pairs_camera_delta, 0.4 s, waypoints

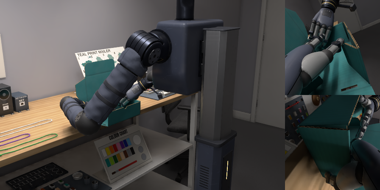R -97 53 1709, -51 56 65, -64 25 -72, 20, tips 16 37 122, 21 74 125, 4 70 125, -12 68 121, -27 71 109. L -185 120 1548, 45 76 47, -47 65 -59, 49, tips 69 -87 88, 34 -145 94, 6 -157 98, -23 -148 93, -49 -123 83. Base. Camera 1418, -1 -96 -28

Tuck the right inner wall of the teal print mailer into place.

R: position x=+0 y=-2 z=+1 rotation rx=-4.2 ry=-5.7 rz=+1.9 grip=-17 thumb thumb_x=+1 thumb_y=+16 thumb_z=-6 index index_x=+0 index_y=-11 index_z=-2 middle middle_x=+1 middle_y=-7 middle_z=-2 ring ring_x=+0 ring_y=+0 ring_z=+0 little little_x=+0 little_y=-2 little_z=+0 | L: position x=+2 y=+11 z=+0 rotation rx=-0.8 ry=+1.2 rz=-1.5 grip=+2 thumb thumb_x=+2 thumb_y=+2 thumb_z=+1 index index_x=+0 index_y=+0 index_z=+0 middle middle_x=-1 middle_y=+0 middle_z=+0 ring ring_x=+0 ring_y=+0 ring_z=+0 little little_x=-1 little_y=-1 little_z=-4 | base forward=+0 left=+0 turn_left=+0.0
